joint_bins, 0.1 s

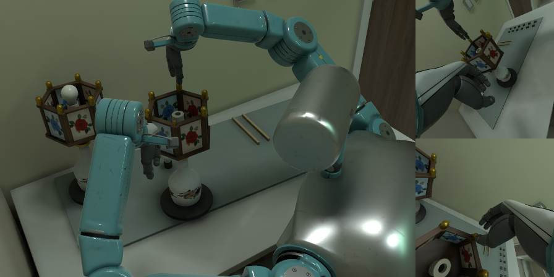R joints 152 10 -96 63 86 -113 88, 606 -127 370, 2 -1 -100, 70 -72 3, 24, tips 15 27 124, 24 66 125, 6 67 125. L joints 122 42 -54 101 106 -94 8, 499 140 312, 0 0 -100, -50 87 0, 24, tips 15 -27 124, 24 -66 125, 6 -66 125. Torso joints 115. Base. Camera 2 682 927, 43 -67 -60, -86 -51 -5

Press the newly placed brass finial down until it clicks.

127 131 127 130 129 131 130 64 128 128 128 128 128 128 128 128 128 128 128 128 128 128 128 128 63 128 128 128 128 128 128 128 128 128 128 128 128 128
